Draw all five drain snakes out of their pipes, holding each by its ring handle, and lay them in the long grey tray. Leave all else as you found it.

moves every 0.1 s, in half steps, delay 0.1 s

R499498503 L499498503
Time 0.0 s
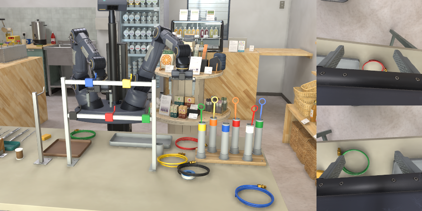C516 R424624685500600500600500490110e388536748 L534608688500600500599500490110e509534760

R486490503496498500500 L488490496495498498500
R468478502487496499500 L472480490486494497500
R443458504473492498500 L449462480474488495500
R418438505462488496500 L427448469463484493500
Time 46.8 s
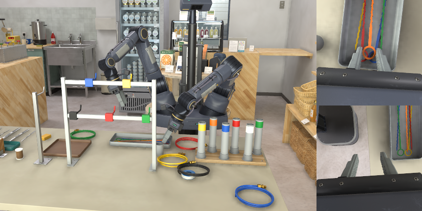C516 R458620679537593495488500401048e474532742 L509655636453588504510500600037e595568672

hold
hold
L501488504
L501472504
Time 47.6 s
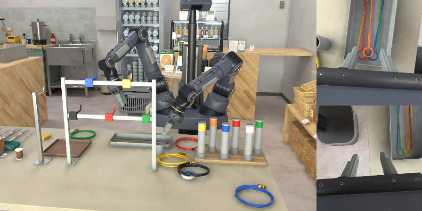C516 R458620679537593495488500401048e474532742 L509642636453588504510501600055e596563675

L501398502
L501400502e507476519
L501418502e505484513
L504442500
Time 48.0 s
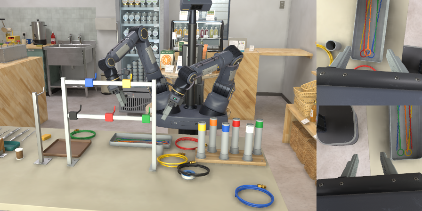C516 R458620679537593495488500401048e474532742 L509621636453588504510501600080e597555681

L503464501
L501486502
hold
hold
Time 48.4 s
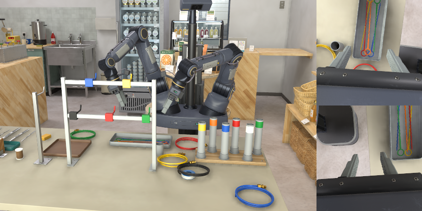C516 R458620679537593495488500401048e474532742 L509615636453588504510500600080e597553683

hold
hold
hold
hold
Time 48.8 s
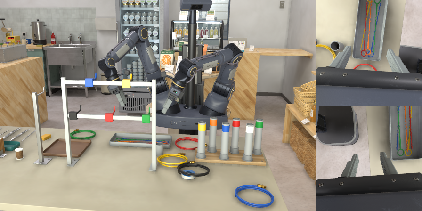C516 R458620679537593495488500401048e474532742 L509615636453588504510500600080e597554683

hold
hold
hold
hold
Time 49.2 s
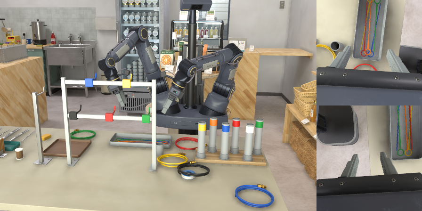C516 R458620679537593495488500401048e474532742 L509615636453588504510500600080e597554683

done
